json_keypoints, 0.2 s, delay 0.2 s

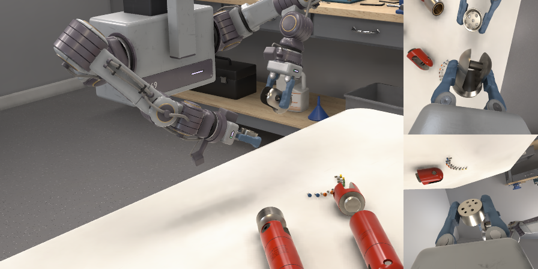R 361 -50 164, 20 86 -46, -97 23 1, 37. L 359 54 229, -3 -40 -91, -99 12 -2, 44. Base. Camera 1315 -1137 700, -67 66 -34, 71 70 -4
{"right": {"points": [336.6, -154.2, 219.1, 388.6, -57.1, 163.7, 333.2, -43.7, 164.3]}, "left": {"points": [362.3, 101.8, 338.4, 326.6, 57.5, 228.0, 390.6, 49.5, 229.3]}, "base": [0.0, 0.0, 0.000]}

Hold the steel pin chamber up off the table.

{"right": {"points": [332.4, -152.7, 173.9, 384.8, -42.5, 164.8, 338.4, -30.8, 165.2]}, "left": {"points": [317.5, 128.9, 296.0, 336.0, 25.3, 232.1, 386.1, 49.0, 232.3]}, "base": [-0.2, -0.1, 0.000]}
